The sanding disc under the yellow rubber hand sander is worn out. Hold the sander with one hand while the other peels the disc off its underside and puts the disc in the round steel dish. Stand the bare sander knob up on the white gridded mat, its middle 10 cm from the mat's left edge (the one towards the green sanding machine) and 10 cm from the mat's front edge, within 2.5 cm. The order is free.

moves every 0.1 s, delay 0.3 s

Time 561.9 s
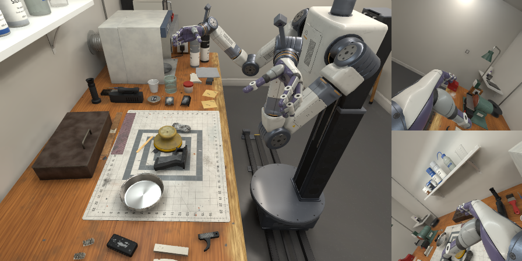C539 R490590527497516401400493502096t515488623i521606624m504606625r487607622l472604602e578639570 L541571370423537447449515585096t515512623i521394624m504394625r487393622l472396602e573641420

hold
B500503500
B500512500
B500525500
B501537500
B501547500
B500555501
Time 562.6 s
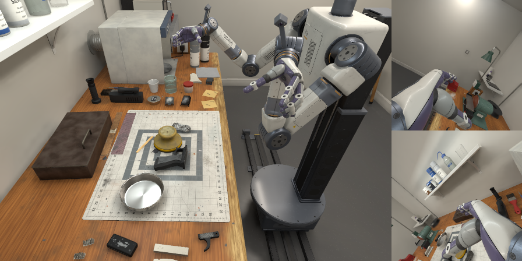C539 R490590525497515401400493502096t515488623i521606624m504606625r487607622l472604602e578639568 L541571368423537447449516585096t515512623i521394624m504394625r487393622l472396602e573641419

B500562501
B501566500
B501566500
B501564500
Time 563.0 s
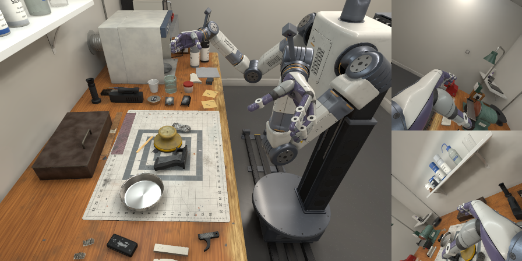C539 R489590503497516401400493502096t515488623i521606624m504606625r487607622l472604602e578639549 L540571346424537447449515585096t515512623i521394624m504394625r487393622l472396602e573641400

B501560500
B501555500
B501546500
B500536500
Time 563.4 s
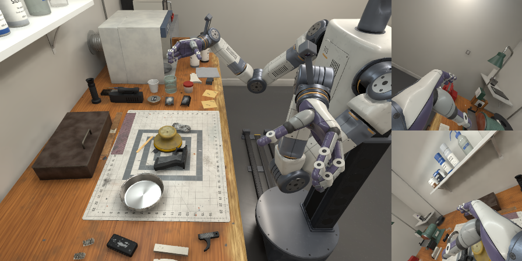C539 R489589474497516401400493502096t515488623i521606624m504606625r487607622l472604602e577639521 L540572317424537447449515585096t515512623i521394624m504394625r487393622l472396602e572641372

B500524500
B501512500
hold
hold
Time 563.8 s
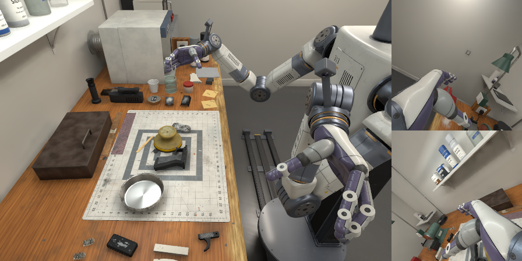C539 R489590456497516401400493502096t515488623i521606624m504606625r487607622l472604602e577639501 L540572298423537447449515585096t515512623i521394624m504394625r487393622l472396602e572641352

hold
hold
hold
hold
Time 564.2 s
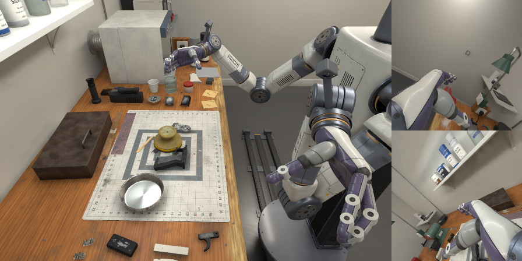C539 R488590455497516401400493502096t515488623i521606624m504606625r487607622l472604602e577639498 L539571298423537447449515585096t515512623i521394624m504394625r487393622l472396602e572641349

hold
hold
hold
hold
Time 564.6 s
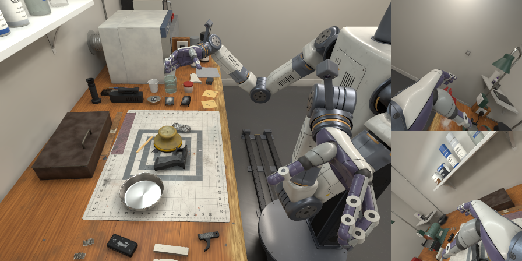C539 R488590455497516401400493502096t515488623i521606624m504606625r487607622l472604602e577639498 L540571298423537447449515585096t515512623i521394624m504394625r487393622l472396602e572641349

hold
Ri499500500m500490500r500497501
Ri497500500m500466493r500476499l501488505
Ri495500500m501445471r501442481l504457504
Ri495500500m502451457r502440455l507437481
